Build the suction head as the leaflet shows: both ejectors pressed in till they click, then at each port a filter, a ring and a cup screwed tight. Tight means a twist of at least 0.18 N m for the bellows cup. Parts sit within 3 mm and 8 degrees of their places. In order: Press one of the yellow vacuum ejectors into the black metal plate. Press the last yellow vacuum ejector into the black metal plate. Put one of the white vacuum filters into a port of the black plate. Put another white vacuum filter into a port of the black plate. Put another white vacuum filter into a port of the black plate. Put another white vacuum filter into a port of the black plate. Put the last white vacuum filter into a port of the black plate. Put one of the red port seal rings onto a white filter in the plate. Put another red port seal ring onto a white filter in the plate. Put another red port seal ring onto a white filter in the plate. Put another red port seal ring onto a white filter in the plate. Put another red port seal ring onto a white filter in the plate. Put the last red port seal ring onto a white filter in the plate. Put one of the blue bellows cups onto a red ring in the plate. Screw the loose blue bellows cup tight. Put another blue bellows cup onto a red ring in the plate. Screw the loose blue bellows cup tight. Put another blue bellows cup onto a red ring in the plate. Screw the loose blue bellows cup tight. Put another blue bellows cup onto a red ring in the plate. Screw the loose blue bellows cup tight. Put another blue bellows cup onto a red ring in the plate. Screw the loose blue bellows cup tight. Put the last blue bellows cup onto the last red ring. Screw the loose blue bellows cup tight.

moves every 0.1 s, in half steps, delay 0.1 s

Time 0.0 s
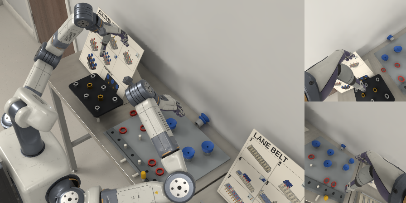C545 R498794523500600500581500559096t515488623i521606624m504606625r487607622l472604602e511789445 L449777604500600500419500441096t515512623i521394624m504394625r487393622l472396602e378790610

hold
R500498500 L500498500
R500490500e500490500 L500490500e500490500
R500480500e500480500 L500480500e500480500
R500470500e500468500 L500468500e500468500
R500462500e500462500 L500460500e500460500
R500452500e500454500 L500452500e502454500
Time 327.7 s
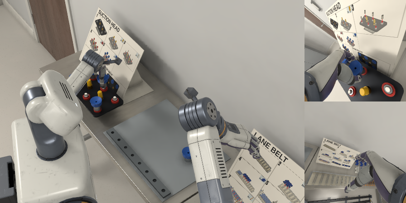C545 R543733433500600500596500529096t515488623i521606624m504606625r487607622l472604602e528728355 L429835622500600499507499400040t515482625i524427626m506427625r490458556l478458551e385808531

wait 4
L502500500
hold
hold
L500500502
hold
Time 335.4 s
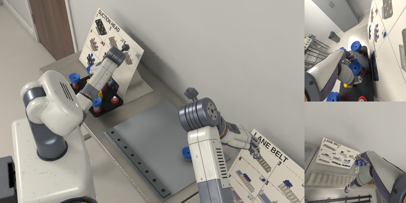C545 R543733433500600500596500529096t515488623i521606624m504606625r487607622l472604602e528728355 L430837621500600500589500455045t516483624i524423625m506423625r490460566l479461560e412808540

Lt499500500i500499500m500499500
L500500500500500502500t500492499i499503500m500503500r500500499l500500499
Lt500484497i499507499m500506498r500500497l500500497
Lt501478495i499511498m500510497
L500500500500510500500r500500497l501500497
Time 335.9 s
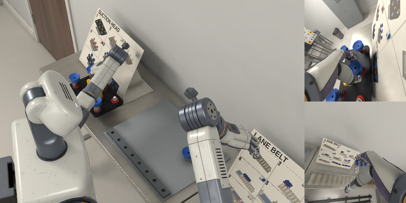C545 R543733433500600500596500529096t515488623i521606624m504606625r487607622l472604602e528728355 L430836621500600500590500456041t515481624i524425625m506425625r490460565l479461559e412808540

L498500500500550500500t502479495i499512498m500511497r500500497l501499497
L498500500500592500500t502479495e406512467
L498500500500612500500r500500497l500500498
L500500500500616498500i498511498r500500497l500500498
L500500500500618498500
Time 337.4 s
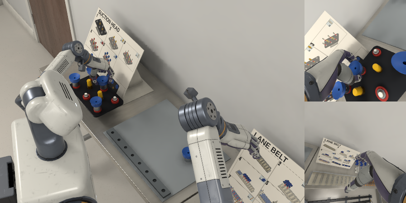C545 R543733433500600500596500529096t515488623i521606624m504606625r487607622l472604602e528728355 L430837622500600500403500478040t515481624i524426625m506426625r490458556l478459551e376789544

L500500498500428500500t500503500i500495500m500495500
L500500498500402500500
L500498500500396500500i500498500m500498500e486538453
L500500500500396500500t500502500r500500502l500501503
L502500502502392500500t500501500r500499504
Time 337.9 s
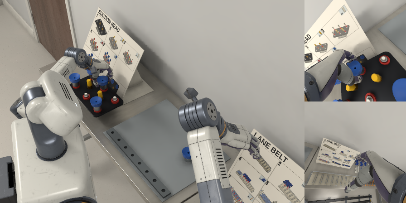C545 R542733432500600500596500529096t515488623i521606624m504606625r487607622l472604602e528728355 L429837621500600499438499421048t515484624i524421625m506421625r490459557l478459551e372798533

L502500502502390500500r500501506l501503504
L502500502500386500500r500501503l501501505
L500500500500384502500r500500502
L500500500500384502500r500500502
L500500500500382502500l500500502
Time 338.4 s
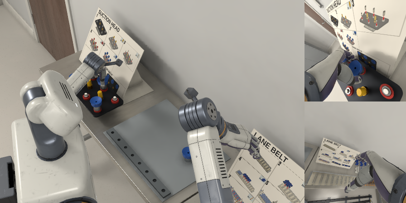C545 R543733432500600500596500529096t515488623i521606624m504606625r487607622l472604602e528728355 L430837621501600500522500402049t515485624i524421625m506421625r490460562l479461557e385807533

L502500502498382502500r500500502
L502498500498396502500t500495500i500505500m500505500r500500502
L502498498498440504500
L500500498498492502500t500495500i500505500
L498500500498552502500t500496500i499500500m500499500e443504485
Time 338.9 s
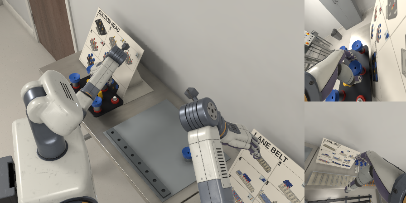C545 R543734433500600500596500529096t515488623i521606624m504606625r487607622l472604602e528728355 L430837622500600501589500455043t515482625i524424625m506424625r490460566l479461559e409807540

L498500498500594500500t500495499i499503499m500503499
L498500498500614500500t500486497i499507499m500507498r500500498l500500498
L498500500500618500500t501479495i499511498m500511497r500500497l501500497
L498500500500618500500t500479495i499511498e394476473
L498500500500618498500t500478495i499511498m500511497r500500497l501499497
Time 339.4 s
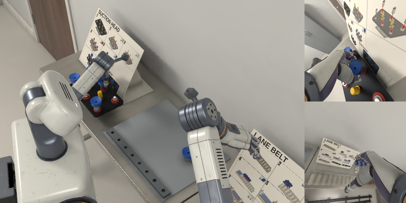C545 R543733432500600500596500529096t515488623i521606624m504606625r487607622l472604602e528728355 L430837621500600500535500406040t516480624i524425625m506425625r490460564l479461558e389808534

L498500500500614498500t500479495r500500497
L498500500500612498500l500500498
L500500500500606498500r500500497l500500498
L500500502500604498500
L500500502500604498500r499499497l500499498
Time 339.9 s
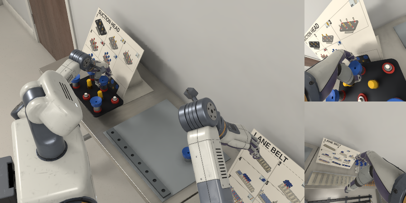C545 R543733433500600500596500529096t515488623i521606624m504606625r487607622l472604602e528728355 L430837621499600499434499425040t515480624i524426625m506425625r491460560l479460554e370793536

L500500502500604498500m499510498
L500498502500578498500t500490498i500505499m500505499r500500499
Lt500501500i500499500m500499500r501501501l500501501
L502500502500482500500t500502500i500497500m500497500
L500500500500432500500t499503500i500496500m500495500r500500501e480536457
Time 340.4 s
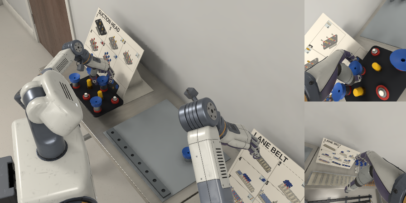C545 R543733433500600500596500529096t515488623i521606624m504606625r487607622l472604602e528728355 L430837621500600500403500477042t516482624i524425625m506425625r491460558l479460553e374788544

L498500498500402500500i500497500m500497500e485558439
L500498498500394500500
L502498500500394500500t500502500i500499500r500500502l501500502e512548459
L502500502502390500500t500501500r500500504l501501502
L502502502502388500500l501501503
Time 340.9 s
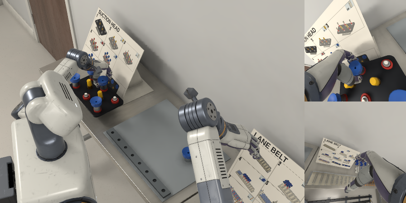C545 R543733432500600500596500529096t515488623i521606624m504606625r487607622l472604602e528728355 L429837621500600499445499416048t515485624i524422625m506421625r491460559l479461554e372799533

L502500502500384502500r499500504l500500502
L502500502500384502500l500500502
L500500500500382502500l500500502
L500500500498382502500r500500502
L500500500498380502500l500500502e614494544
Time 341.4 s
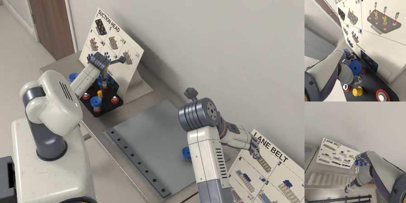C545 R543733433500600500596500529096t515488623i521606624m504606625r487607622l472604602e528728355 L429837621501600500541500409049t515485624i524422625m506421625r490460564l479461558e391809533

L502500500498398504500t500495500i500505500m500505500
L500498500498440504500
Lt500495500
Lt500496500i500499500m500499500
L500500498500500500500t500494499i499502500m500502499
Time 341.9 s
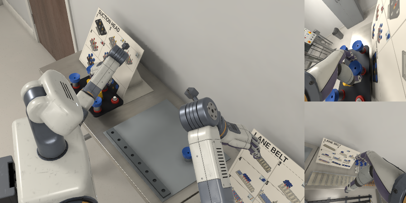C545 R543733433500600500596500529096t515488623i521606624m504606625r487607622l472604602e528728355 L430837622500600500590500456043t515482624i524425625m506424625r490460566l479461560e410807540

Lt501486497i499506499m500506498r500500497l500499498
L500500500t501479495i499511498m500511497l501500497
Li499511498r500500497l501499497
Lt501480495i499512498m500511497r500500497l501499497
L498498500r500500497
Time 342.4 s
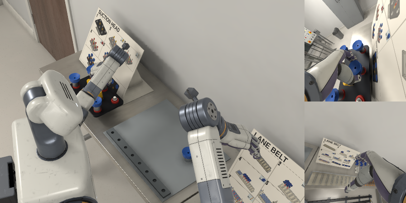C545 R543733433500600500596500529096t515488623i521606624m504606625r487607622l472604602e528728355 L430837621500600500590500456039t515480624i524426625m506425625r490460563l479461557e411807540

L496498500l500500498
Lt501479495r500500497l500500498
hold
Li498510498m500509498r500499497l500499498
hold
L498498500500502500500
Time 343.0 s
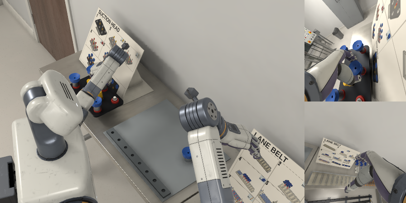C545 R543733433500600500596500529096t515488623i521606624m504606625r487607622l472604602e528728355 L430837621500600500590500456039t515481624i524427625m507426625r490459558l479459553e410807540

L498498500500532500500r500499499l500499498
L498500500500576500500
L498500498500608500500e390510462
L498500498500618500500r499499499
L498500500500618500500
